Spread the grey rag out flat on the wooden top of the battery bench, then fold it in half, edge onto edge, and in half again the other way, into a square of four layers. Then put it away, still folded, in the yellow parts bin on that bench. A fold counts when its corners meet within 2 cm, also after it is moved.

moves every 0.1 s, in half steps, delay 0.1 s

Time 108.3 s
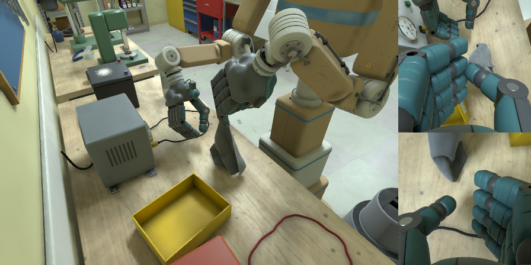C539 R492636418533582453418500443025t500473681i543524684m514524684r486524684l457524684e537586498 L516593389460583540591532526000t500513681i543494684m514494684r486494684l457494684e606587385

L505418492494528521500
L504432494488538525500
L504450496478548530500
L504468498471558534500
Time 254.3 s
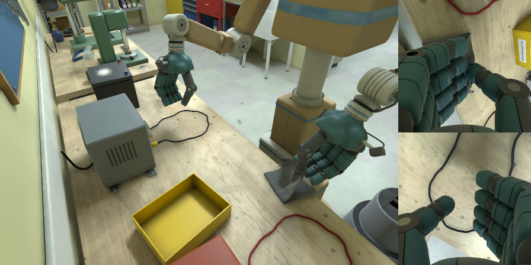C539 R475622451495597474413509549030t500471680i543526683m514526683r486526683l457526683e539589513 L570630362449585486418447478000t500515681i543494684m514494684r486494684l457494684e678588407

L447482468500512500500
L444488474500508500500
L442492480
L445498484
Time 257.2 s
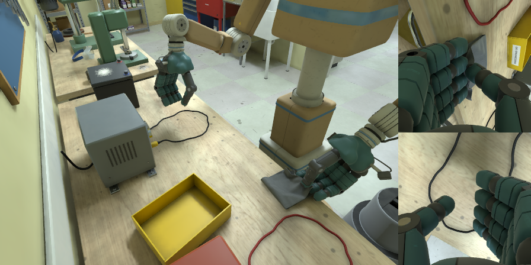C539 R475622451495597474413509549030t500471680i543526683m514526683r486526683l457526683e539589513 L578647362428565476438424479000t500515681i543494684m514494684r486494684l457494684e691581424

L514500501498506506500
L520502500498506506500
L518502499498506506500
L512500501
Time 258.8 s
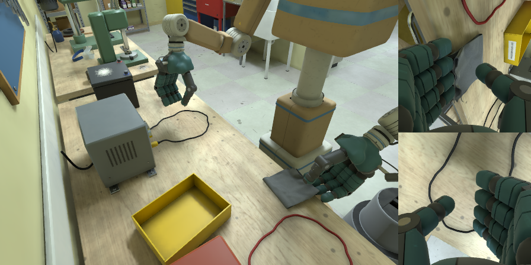C539 R475622451495597474413509549030t500471680i543526683m514526683r486526683l457526683e539589513 L581645361424561479441421483035t500532681i543471684m514471684r486471684l457471684e696578421

L517500507
L517502507
L517502507
L519502507
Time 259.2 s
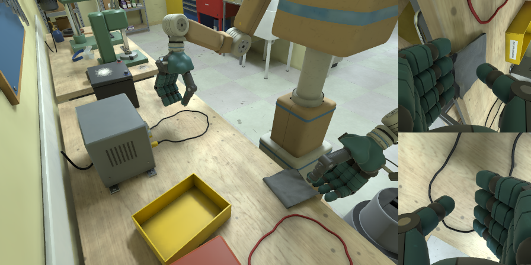C539 R475622451495597474413509549030t500471680i543526683m514526683r486526683l457526683e539589513 L584646362424561479441421483036t500532681i543470684m514470684r486470684l457470684e698576421

L519504507
hold
hold
hold
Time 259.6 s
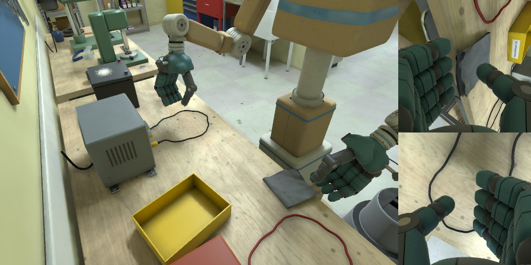C539 R475622451495597474413509549030t500471680i543526683m514526683r486526683l457526683e539589513 L587647363424561479441421483036t500532681i543470684m514470684r486470684l457470684e700574422

hold
L497504518t500503500i500498500m500498500r500498500l500498500
L493510535t500505500i500495500m500495500r500495500l500495500
L484514551498496502500
L476514558498492502500i500497500m500497500r500497500l500497500
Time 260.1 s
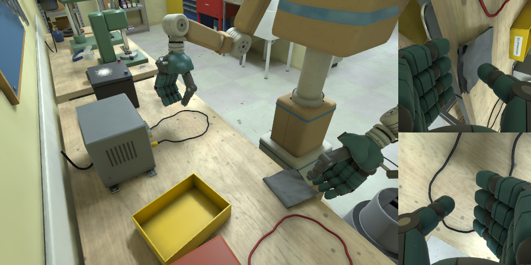C539 R475622451495597475413509549030t500471680i543526683m514526683r486526683l457526683e539589513 L586649367424561478441421483042t500535681i543468684m514468684r486468684l457468684e697575427

L470514558500488504500
L468512549502488504500
L468508527502492504500
L470502504500496502500
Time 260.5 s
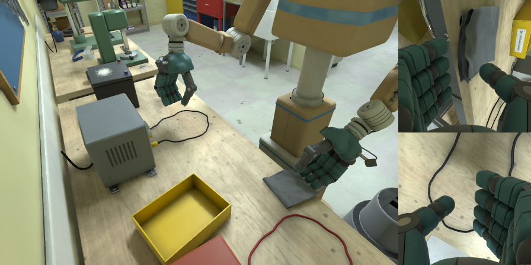C539 R475622451495597474413509549030t500471680i543526683m514526683r486526683l457526683e539589513 L579652378424559472445419478046t500537681i543466684m514466684r486466684l457466684e685578447

L477494492
L485486491
L496478496
L500474500
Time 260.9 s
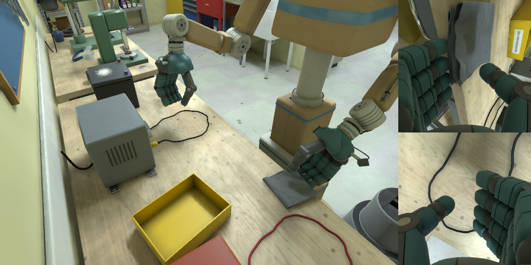C539 R475622451495597474413509549030t500471680i543526683m514526683r486526683l457526683e539589513 L574651377424559471446419478046t500537681i543466684m514466684r486466684l457466684e680581449

L502478504
L502484502
L502490500
hold
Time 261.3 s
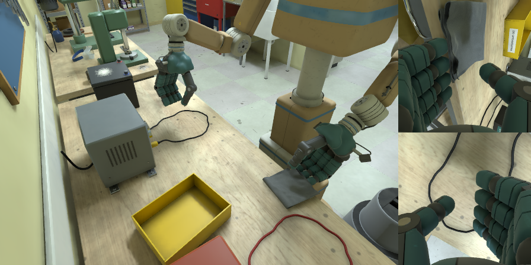C539 R475622451495597474413509549030t500471680i543526683m514526683r486526683l457526683e539589513 L574647377424559471446419478046t500537681i543466684m514466684r486466684l457466684e681580450

hold
L502498502
Lt500497500i500503500m500503500r500503500l500503500
L504498502t500494500i500505500m500505500r500505500l500505500
L504500502i500505500m500505500r500505500l500505500
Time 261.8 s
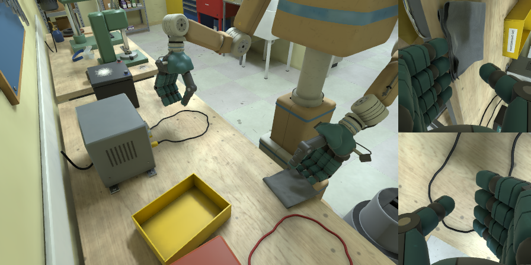C539 R475622451495597474413509549030t500471680i543526683m514526683r486526683l457526683e539589513 L574647377424559471446419478044t500537681i543467684m514467684r486467684l457467684e681580450

L506500502t500494500i500505500m500505500r500505500l500505500
L506500502t500494500i500505500m500505500r500505500l500505500
L506500502t500494500i500505500m500505500r500505500l500505500
L504500502t500494500i500505500m500505500r500505500l500505500
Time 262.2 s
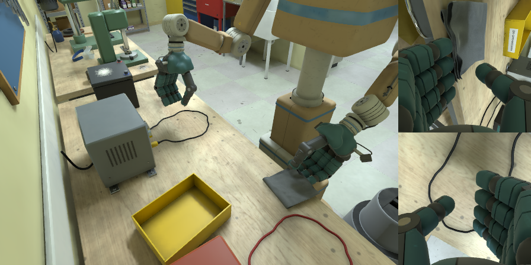C539 R475622451495597474413509549030t500471680i543526683m514526683r486526683l457526683e539589513 L575647377424559471446419478032t500530681i543473684m514473684r486473684l457473684e681580450

L504500502t500494500i500505500m500505500r500505500l500505500
L504500502t500494500i500505500m500505500r500505500l500505500
L504500502t500494500i500505500m500505500r500505500l500505500
L504500502t500494500i500505500m500505500r500505500l500505500
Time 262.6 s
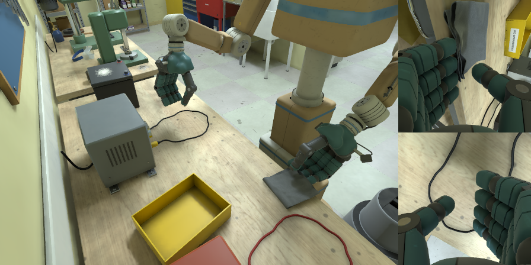C539 R475622451495597474413509549030t500471680i543526683m514526683r486526683l457526683e539589513 L575648378424559471446419478020t500524681i543479684m514479684r486479684l457479684e682579450

L506500502t500494500i500505500m500505500r500505500l500505500
L506502502t500494500i500505500m500505500r500505500l500505500
L506502504t500494500i500505500m500505500r500505500l500505500
L504502504t500494500i500505500m500505500r500505500l500505500
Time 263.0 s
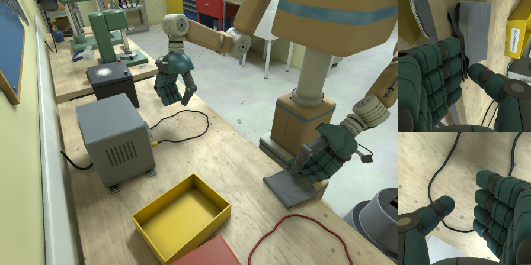C539 R475622451495597474413509549030t500471680i543526683m514526683r486526683l457526683e539589513 L576648378424559471446419478010t500519681i543484684m514484684r486484684l457484684e682579450

L504504504t500494500i500505500m500505500r500505500l500505500
L504504502t500494500i500505500m500505500r500505500l500505500
Lt500494500i500505500m500505500r500505500l500505500
Lt500494500i500505500m500505500r500505500l500505500
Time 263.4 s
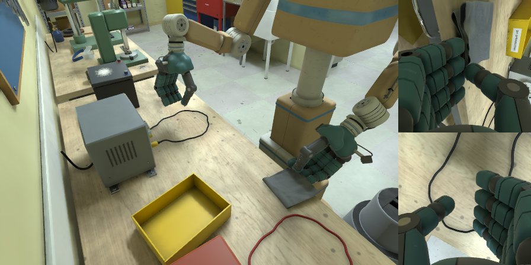C539 R475622451495597474413509549030t500471680i543526683m514526683r486526683l457526683e539589513 L577650378424559471446419478000t500513681i543490684m514490684r486490684l457490684e682579451

Lt500498500i500506500m500506500r500506500l500506500
Lt500496498i500502499m500502499r500502499l500502499
L500490500t500492496i500504498m500504498r500504498l500504498
L498482498t500488496i500505498m500505498r500505498l500505498
L494478494504500498500t500488495
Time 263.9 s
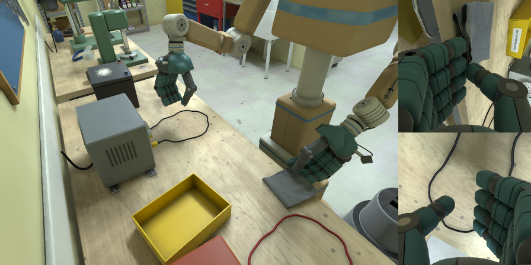C539 R475622451495597474413509549030t500471680i543526683m514526683r486526683l457526683e539589513 L577650378424559471446419478000t500514682i543492685m514492685r486492685l457492685e682579451

L487474491506502494500i500505498m500505498r500505498l500505498
L485474491505502492500
L487478491505500492500
L494486494
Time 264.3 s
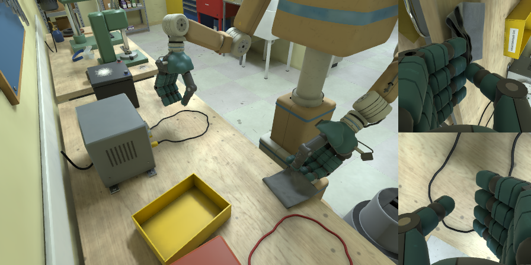C539 R475622451495597474413509549030t500471680i543526683m514526683r486526683l457526683e539589513 L574644377426562473442422476000t500513682i543492684m514492684r486492684l457492684e681580448

hold
hold
hold
hold
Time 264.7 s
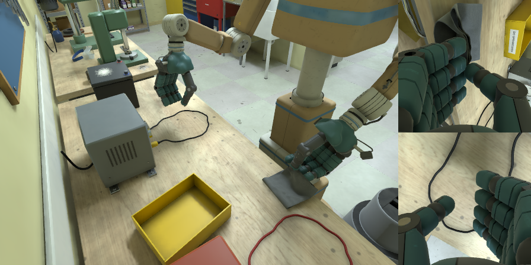C539 R475622451495597474413509549030t500471680i543526683m514526683r486526683l457526683e539589513 L573643376428564474441424475000t500513682i543492684m514492684r486492684l457492684e681581447

L504498500
hold
hold
L502498500
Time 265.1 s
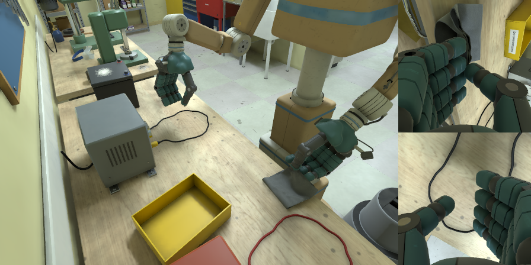C539 R475622451496597474413509549030t500471680i543526683m514526683r486526683l457526683e539589513 L573643376428564474441423475000t500513682i543492684m514492684r486492684l457492684e681581447

hold
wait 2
L494490498502502496500
L485484493505502492500
L479478490507500489500
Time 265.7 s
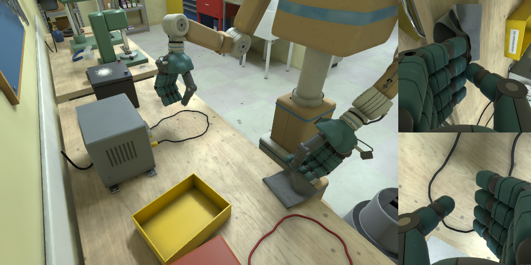C539 R475622451495597474413509549030t500471680i543526683m514526683r486526683l457526683e539589513 L572642375429566475439425474000t500513682i543492684m514492684r486492684l457492684e681582446

L477476488507500487500
L475478488507500487500
L473484492505498492500
L484498501502498498500
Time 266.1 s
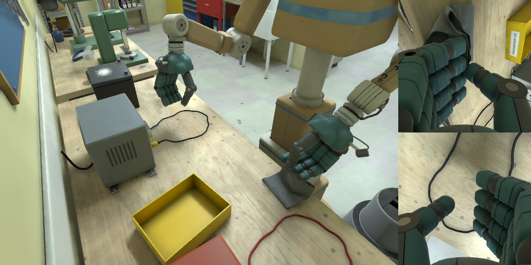C539 R475622451495597474413509549030t500471680i543526683m514526683r486526683l457526683e539589513 L567638373435573479433432470000t500513682i543492684m514492684r486492684l457492684e676587439

L499508512500498504500
L512514521499498510500
L518518525499498512500
L520518523499498512500
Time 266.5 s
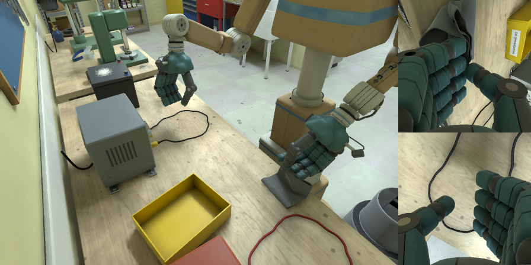C539 R475622451495597474413509549030t500471680i543526683m514526683r486526683l457526683e539589513 L566641375433571478436430469000t500513682i543492684m514492684r486492684l457492684e673587443

L520518521499500512500
L517516519499500510500
L515514517499498510500
L515512513499498508500
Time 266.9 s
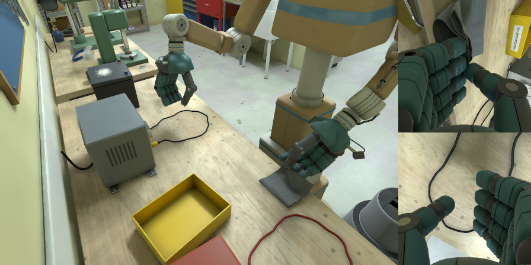C539 R475622451496597474413509549030t500471680i543526683m514526683r486526683l457526683e539589513 L570645380427565477442424469000t500513682i543492684m514492684r486492684l457492684e677583449

L515512511
L513510509500500504500
L509508507
L506504504
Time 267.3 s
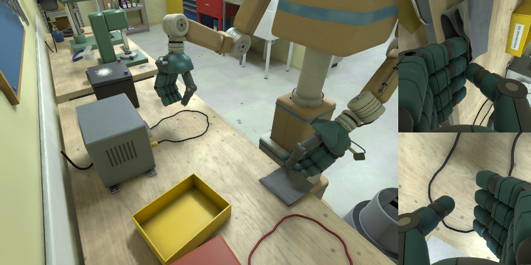C539 R475622451495597474413509549030t500471680i543526683m514526683r486526683l457526683e539589513 L572647382425562476445422469000t500513682i543492684m514492684r486492684l457492684e678580452

hold
hold
L500498502t500491496i500503498m500503498r500503498l500503498
L500496504t500502498i500494499m500494499r500494499l500494499
L496494504t500513499i500489499m500489499r500489499l500489499
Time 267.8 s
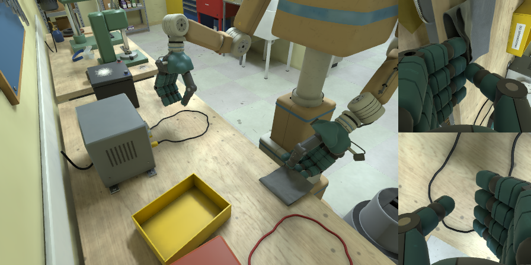C539 R475622451495597474413509549030t500471680i543526683m514526683r486526683l457526683e539589513 L572648382425562476445422469000t500513682i543491684m514491684r486491684l457492684e678580453

L494490502t500518499i500489499m500489499r500489499l500489499
L498490502t500517500i500487500m500486500r500486500l500487500
L504494506t500511500i500489500m500489500r500489500l500489500
L511496507
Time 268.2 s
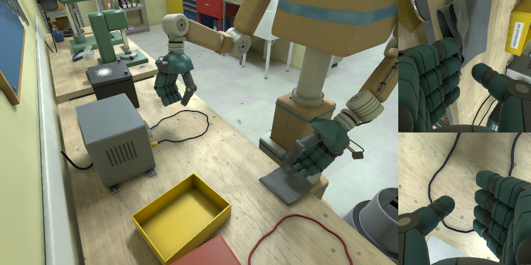C539 R475622451495597474413509549030t500471680i543526683m514526683r486526683l457526683e539589513 L571646383425562476445422469023t500527681i543478683m514478683r486478683l457478683e677580454

L515496507
L517494507
L521490506
L523488506
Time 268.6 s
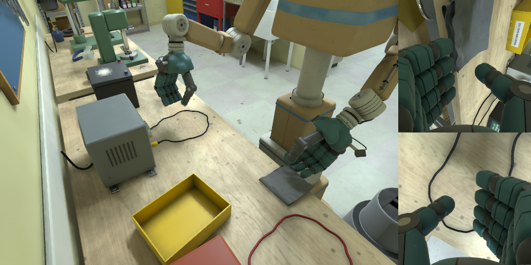C539 R475622451495597474413509549030t500471680i543526683m514526683r486526683l457526683e539589513 L574646384425562476445422469032t500530681i543473683m514473683r486473683l457473683e678578456

L522488504
L514492503
hold
hold
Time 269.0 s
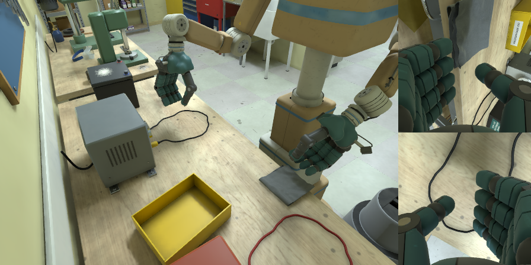C539 R475622451496597474413509549030t500471680i543526683m514526683r486526683l457526683e539589513 L577644385425562476445422469032t500530681i543473683m514473683r486473683l457473683e681576457

hold
hold
L505508490t500503500i500497500m500497500r500497500l500497500
L508518477498498498500t500506500i500494500m500494500r500494500l500494500
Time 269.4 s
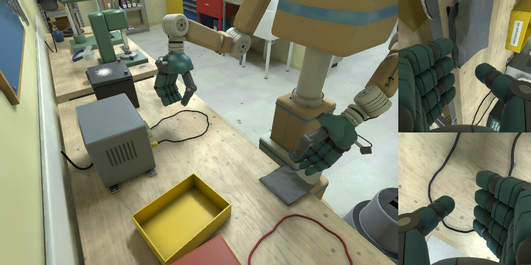C539 R475622451495597474413509549030t500471680i543526683m514526683r486526683l457526683e539589513 L577644385425562476445422469032t500530681i543473683m514473683r486473683l457473683e681576457

L510530469
L506534467500498498500
L492526471498496496500
L476512476494492494500
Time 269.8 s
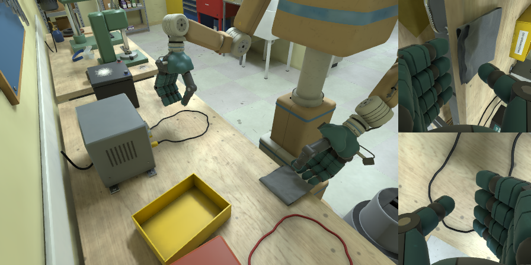C539 R475622451495597474413509549030t500471680i543526683m514526683r486526683l457526683e539589513 L578651378426563475445423469043t500535681i543467683m514467683r486467683l457467683e684579448

L471508484494492494500
L477512490496494496500
L490518497
L500522500
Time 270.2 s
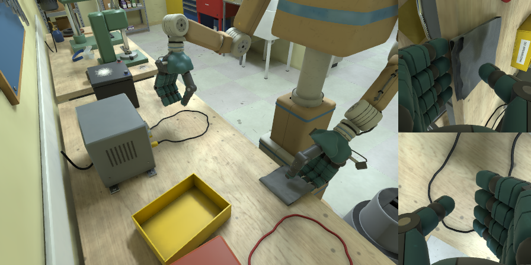C539 R475622451495597474413509549030t500471680i543526683m514526683r486526683l457526683e539589513 L572654374429564469444423470044t500536681i543467683m514467683r486467683l457467683e678583447

L504518500
L502510500
L502502500
L502500502
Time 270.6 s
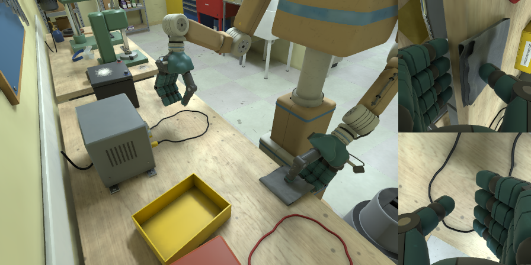C539 R475622451495597474413509549030t500471680i543526683m514526683r486526683l457526683e539589513 L572658374429564469444423469044t500536681i543467683m514467683r486467683l457467683e676584446

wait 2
L502500500t500500499
L502502502
L506502504
L510500505
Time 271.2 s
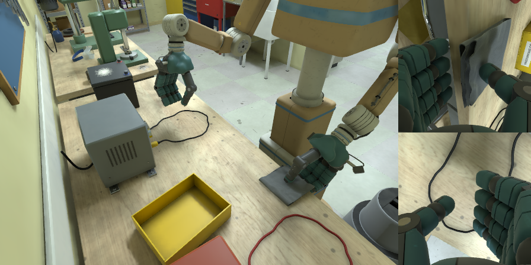C539 R475622451495597474413509549030t500471680i543526683m514526683r486526683l457526683e539589513 L572658374429564469444423469044t500537680i543467683m514467683r486467683l457467683e676584446

L513498507
L513496507
L508488505t500498500
L504478502
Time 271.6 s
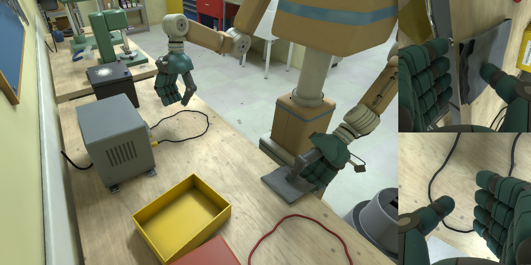C539 R475622451495597474413509549030t500471680i543526683m514526683r486526683l457526683e539589513 L574658376430564469444423469045t500538680i543467683m514467683r486467683l457467683e677583447

L496476496498500500500
L492482495
L489482493
L492480495
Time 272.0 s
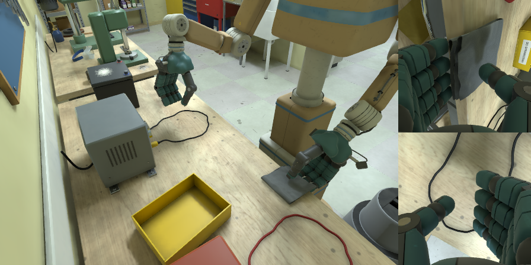C539 R475622451495597474413509549030t500471680i543526683m514526683r486526683l457526683e539589513 L574655375430564469444423470044t500536680i543467683m514467683r486467683l457467683e677583449

L496478498
L500474500
L504476502
L502482502
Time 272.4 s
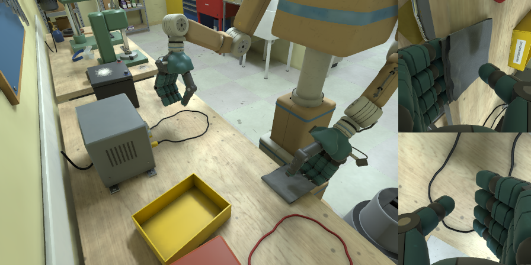C539 R475622451495597474413509549030t500471680i543526683m514526683r486526683l457526683e539589513 L572650374430564469444423470044t500536680i543467683m514467683r486467683l457467683e677582449

L502490502t500501500
L502494500
hold
hold
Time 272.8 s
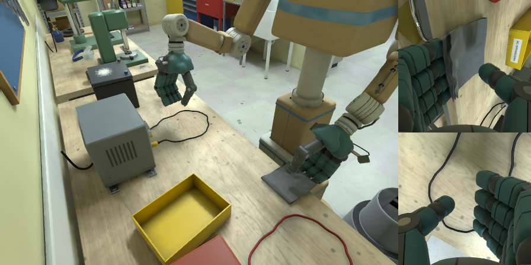C539 R475622451496597474413509549030t500471680i543526683m514526683r486526683l457526683e539589513 L572648375430564469444423470044t500536680i543467683m514467683r486467683l457467683e677582450

L504500502t500498500i500503500m500503500r500503500l500503500
L504502504t500496500i500505500m500505500r500505500l500505500
L506502504
L506502504t500496500i500505500m500505500r500505500l500505500
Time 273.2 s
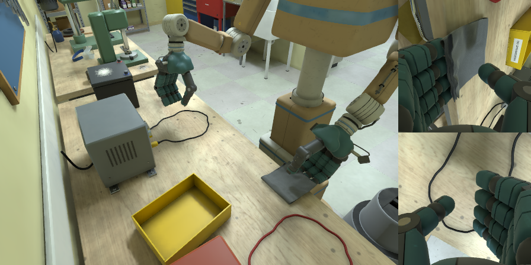C539 R475622451495597474413509549030t500471680i543526683m514526683r486526683l457526683e539589513 L573648375430564469444423470039t500535680i543470683m514470683r486470683l457470683e677582450

L506502502t500496500i500505500m500505500r500505500l500505500
L506502502t500496500i500505500m500505500r500505500l500505500
L506502504t500496500i500505500m500505500r500505500l500505500
L506502504t500496500i500505500m500505500r500505500l500505500
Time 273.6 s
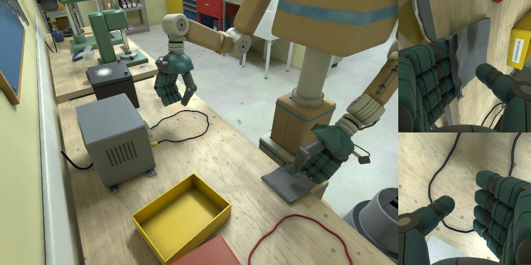C539 R475622451495597474413509549030t500471680i543526683m514526683r486526683l457526683e539589513 L574649375430564469444423470030t500531680i543475683m514475683r486475683l457475683e678582450

L506502504t500496500i500505500m500505500r500505500l500505500
Lt500496500i500505500m500505500r500505500l500505500
L504502502t500496500i500505500m500505500r500505500l500505500
L506502502t500496500i500505500m500505500r500505500l500505500
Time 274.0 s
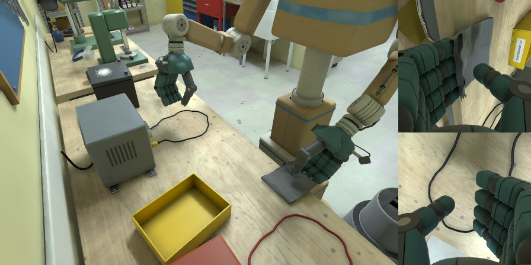C539 R475622451495597474413509549030t500471680i543526683m514526683r486526683l457526683e539589513 L574650376430564469444423470020t500527680i543481683m514481683r486481683l457481683e678581450

L506502504i500505500m500505500r500505500l500505500
L506502504t500496500i500505500m500505500r500505500l500505500
L504502504i500505500m500505500r500505500l500505500
L506502502t500496500i500505500m500505500r500505500l500505500
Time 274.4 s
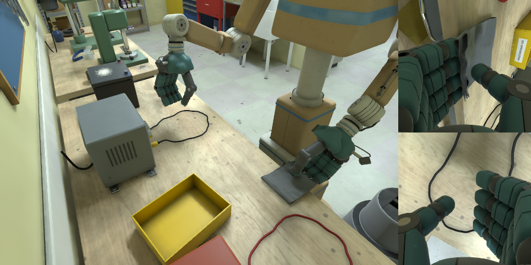C539 R475622451495597474413509549030t500471680i543526683m514526683r486526683l457526683e539589513 L575651376430564469444423470011t500523680i543487683m514487683r486487683l457487683e679581451

L504502502i500505500m500505500r500505500l500505500
Lt500496500i500505500m500505500r500505500l500505500
Li500505500m500505500r500505500l500505500
L502496500t500496501i500505500m500505500r500505500l500505500
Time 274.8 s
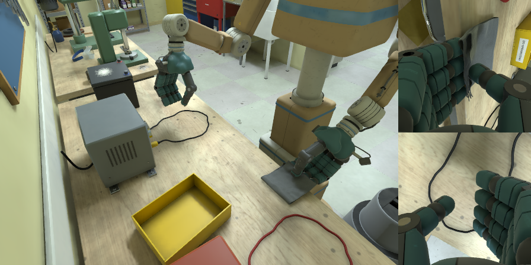C539 R475622451495597474413509549030t500471680i543526683m514526683r486526683l457526683e539589513 L576652376430564469444423470002t500520680i543492683m514492683r486492683l457492683e679581451

L500488500i500501500
L498480498t500496501i500499500
L494472496500500500500t500494500
L492470495502502496500t500498499i500502499m500502499r500502499l500502499
